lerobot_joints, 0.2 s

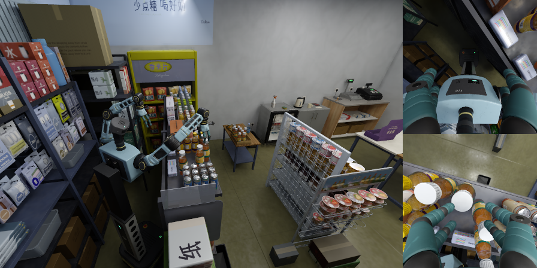R joints -22 138 26 42 -56 115 -75, 429 -522 232, 5 -3 -100, -55 -83 0, 52, tips 18 -34 131, 19 34 131, -19 35 131, -19 -34 131. L joints 160 3 -102 62 -22 115 -23, 285 -18 300, 0 0 -100, 0 -100 0, 112, tips 19 66 131, 19 -66 131, -19 -66 131, -19 66 131. Torso joints 931. Base. Camera -554 -1062 926, 75 43 -50, 50 -87 0
{"right_j1.pos": -22.4, "right_j2.pos": 138.1, "right_j3.pos": 26.5, "right_j4.pos": 42.1, "right_j5.pos": -55.7, "right_j6.pos": 114.6, "right_j7.pos": -74.8, "right_grip.pos": 47, "right_thumb_x.pos": 18.4, "right_thumb_y.pos": -34.0, "right_thumb_z.pos": 131.2, "right_index_x.pos": 18.6, "right_index_y.pos": 34.3, "right_index_z.pos": 130.9, "right_middle_x.pos": -18.6, "right_middle_y.pos": 34.5, "right_middle_z.pos": 130.9, "right_ring_x.pos": -18.6, "right_ring_y.pos": -33.8, "right_ring_z.pos": 130.7, "left_j1.pos": 160.0, "left_j2.pos": 3.3, "left_j3.pos": -102.1, "left_j4.pos": 62.0, "left_j5.pos": -22.4, "left_j6.pos": 115.0, "left_j7.pos": -22.7, "left_grip.pos": 100, "left_thumb_x.pos": 18.6, "left_thumb_y.pos": 66.1, "left_thumb_z.pos": 131.0, "left_index_x.pos": 18.6, "left_index_y.pos": -66.2, "left_index_z.pos": 131.0, "left_middle_x.pos": -18.6, "left_middle_y.pos": -66.2, "left_middle_z.pos": 131.0, "left_ring_x.pos": -18.6, "left_ring_y.pos": 66.1, "left_ring_z.pos": 131.0, "t1.pos": 931.4, "forward.pos": 0.0, "left.pos": 0.0, "turn_left.pos": 0.0}

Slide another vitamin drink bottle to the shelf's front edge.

{"right_j1.pos": -17.4, "right_j2.pos": 137.3, "right_j3.pos": 21.6, "right_j4.pos": 46.9, "right_j5.pos": -53.5, "right_j6.pos": 114.9, "right_j7.pos": -44.2, "right_grip.pos": 47, "right_thumb_x.pos": 18.4, "right_thumb_y.pos": -34.0, "right_thumb_z.pos": 131.3, "right_index_x.pos": 18.6, "right_index_y.pos": 34.9, "right_index_z.pos": 130.6, "right_middle_x.pos": -18.6, "right_middle_y.pos": 34.2, "right_middle_z.pos": 130.9, "right_ring_x.pos": -18.6, "right_ring_y.pos": -34.8, "right_ring_z.pos": 131.3, "left_j1.pos": 160.0, "left_j2.pos": 3.5, "left_j3.pos": -102.1, "left_j4.pos": 62.1, "left_j5.pos": -22.5, "left_j6.pos": 115.0, "left_j7.pos": -22.8, "left_grip.pos": 100, "left_thumb_x.pos": 18.6, "left_thumb_y.pos": 66.1, "left_thumb_z.pos": 131.0, "left_index_x.pos": 18.6, "left_index_y.pos": -66.2, "left_index_z.pos": 131.0, "left_middle_x.pos": -18.6, "left_middle_y.pos": -66.2, "left_middle_z.pos": 131.0, "left_ring_x.pos": -18.6, "left_ring_y.pos": 66.1, "left_ring_z.pos": 131.0, "t1.pos": 931.4, "forward.pos": 0.0, "left.pos": 0.0, "turn_left.pos": 0.0}
